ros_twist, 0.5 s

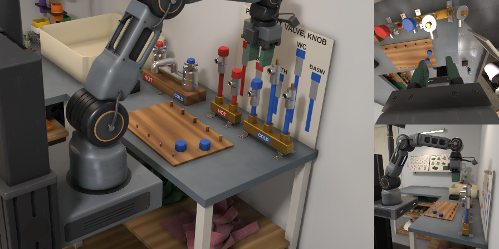R 562 -15 1055, 1 1 -100, -1 -100 -1, 39. Base. Camera -546 -1057 1667, 56 67 -48, 79 -62 5

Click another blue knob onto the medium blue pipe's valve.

twist: {linear: {x: -0.129, y: 0.068, z: -0.215}, angular: {x: 0.00, y: -0.01, z: 0.02}}
gripper: {position: 0.047}
cmd_vel: {linear: {x: 0.000, y: 0.000}, angular: {z: 0.000}}
